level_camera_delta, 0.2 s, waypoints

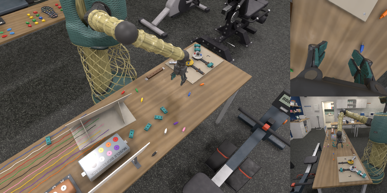R 255 1121 1027, 0 100 1, 76 0 -65, 74. Base. Camera 1232, 0 79 61, 100 0 0

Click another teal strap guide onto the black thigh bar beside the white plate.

R472500444499507500500
